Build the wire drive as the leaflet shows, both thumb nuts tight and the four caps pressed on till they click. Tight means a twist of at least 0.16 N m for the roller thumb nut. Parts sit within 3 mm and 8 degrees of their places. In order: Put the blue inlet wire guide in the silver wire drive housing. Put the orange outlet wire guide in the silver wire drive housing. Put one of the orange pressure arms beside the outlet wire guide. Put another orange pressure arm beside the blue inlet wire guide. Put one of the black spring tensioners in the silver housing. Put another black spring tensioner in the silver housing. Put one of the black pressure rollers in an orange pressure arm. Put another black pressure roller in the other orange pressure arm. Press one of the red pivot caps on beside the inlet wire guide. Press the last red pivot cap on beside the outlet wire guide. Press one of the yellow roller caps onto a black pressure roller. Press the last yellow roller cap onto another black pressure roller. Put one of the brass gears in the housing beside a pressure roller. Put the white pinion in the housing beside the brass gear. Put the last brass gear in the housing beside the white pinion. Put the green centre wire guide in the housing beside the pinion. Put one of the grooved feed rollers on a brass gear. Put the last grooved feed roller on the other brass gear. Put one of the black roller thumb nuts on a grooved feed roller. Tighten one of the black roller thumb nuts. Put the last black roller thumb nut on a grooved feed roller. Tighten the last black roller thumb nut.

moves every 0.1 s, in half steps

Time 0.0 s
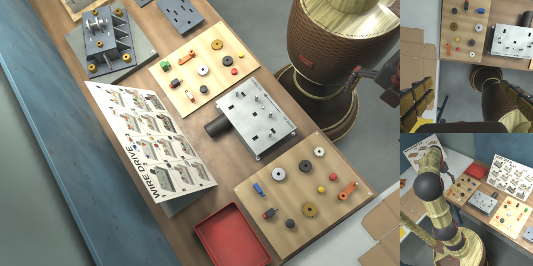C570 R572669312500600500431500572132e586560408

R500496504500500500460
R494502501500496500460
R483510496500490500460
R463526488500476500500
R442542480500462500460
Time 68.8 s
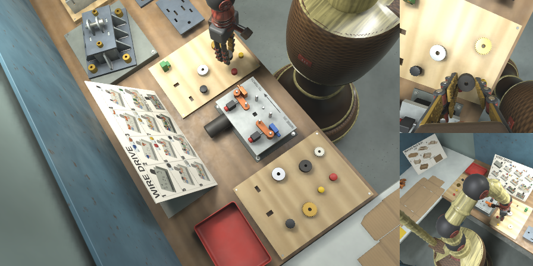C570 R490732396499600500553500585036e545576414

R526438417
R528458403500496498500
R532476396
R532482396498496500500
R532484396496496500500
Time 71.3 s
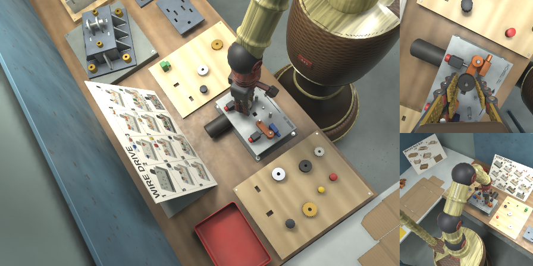C570 R504733349500600500548500588036e549579392

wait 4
R500498504
hold
hold
R500498504500500500510
R500498504500500500507
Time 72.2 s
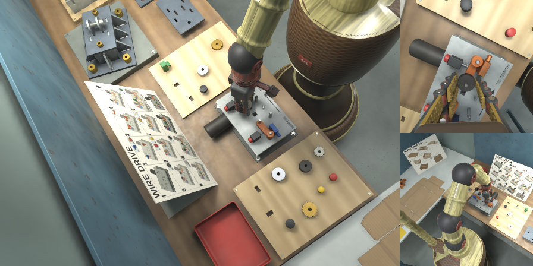C570 R504734349500600500548500588036e549580392

hold
hold
hold
hold
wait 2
R500486502
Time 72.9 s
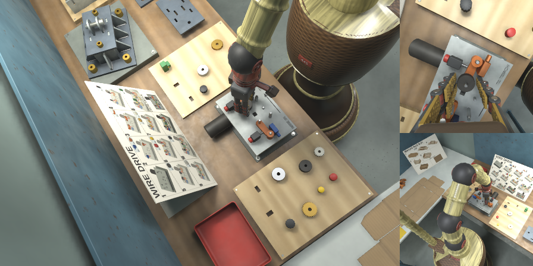C570 R504734349500600500548500588043e549580392

R500472502498500500512
R500446502
R504426500500502500500
R518412480500510500500
R536418460500516500500
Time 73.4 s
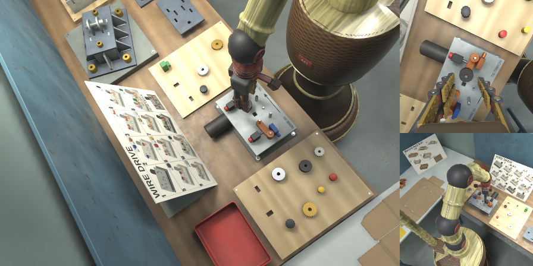C570 R506720348500600500551501586054e556573398

R556454438500524500500
R571498423502530498500
R576528416502534498500
R574538414500534498500
R574540418498534498500
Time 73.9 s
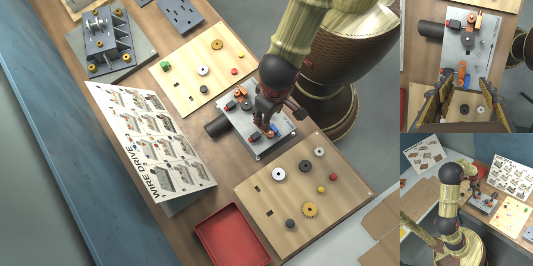C570 R522719329499600501571499571055e562574389

R574540420496534498500
R575540422498532498500
R574540420498532500500
R571540423498532500500
R563538431498528498500
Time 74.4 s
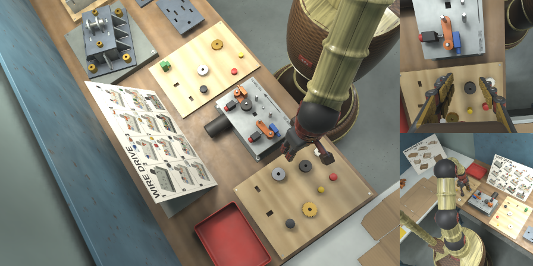C570 R539729310499600501587500550055e567582373

R546534453496520498500
R526528475496512498500
R509514493
R502502500
hold
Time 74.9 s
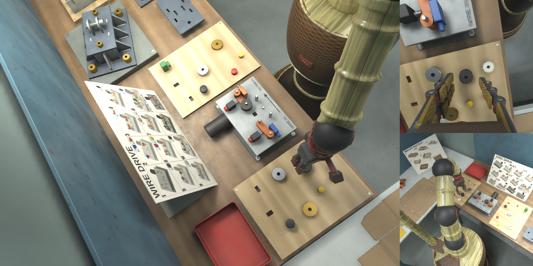C570 R547736301500600501592500539055e568586367

hold
R500508500
R500522500
R500538502
R500544502
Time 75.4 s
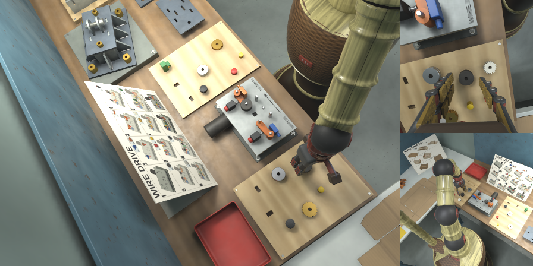C570 R547740301500600500592500539055e567589364

R500538502
R500526504
Re493506475
R500500504
hold
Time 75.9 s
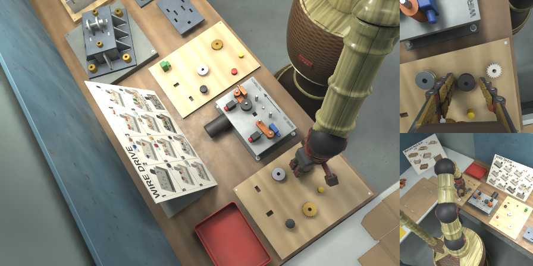C570 R547747301500600500592500539055e566592360

R500498502500500500472
R500496502
hold
hold
hold
hold
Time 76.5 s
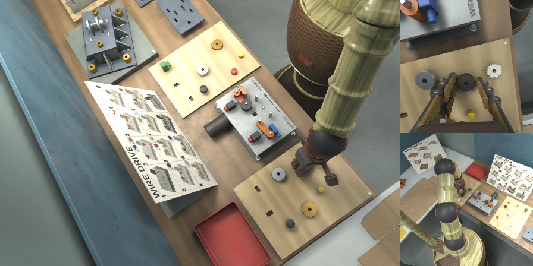C570 R547747301500600500592500539040e566592360

hold
hold
hold
hold
hold
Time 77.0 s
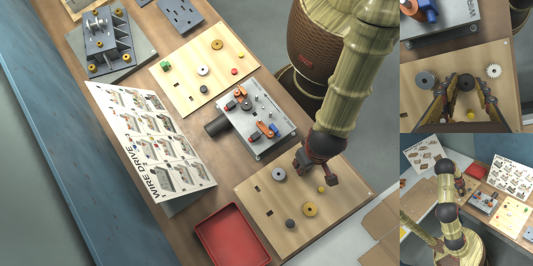C570 R547747301500600500592500539036e566592360

hold
R500482502
R498464504
R493432509
R486410520500504500500
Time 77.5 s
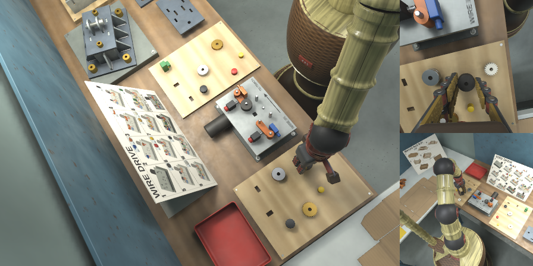C570 R546738302500600500592500539036e567588364

R466404538500508500500
R446418558500512500500
R429444573502516500500
R422464582502520500500
R416476585502520500500
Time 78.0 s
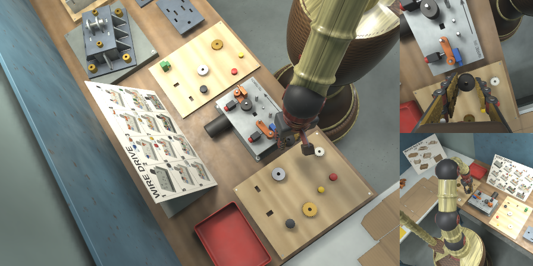C570 R531723318501600500597499526036e564577380

R416482587502518502500
R422490584502518502500
R431500575502516502500
R453512551502510502500
R477522526502506502500
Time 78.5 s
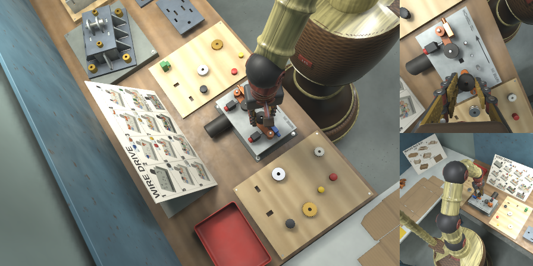C570 R515722334501600500599499514036e557575389

R493518509
hold
R500496502
hold
hold
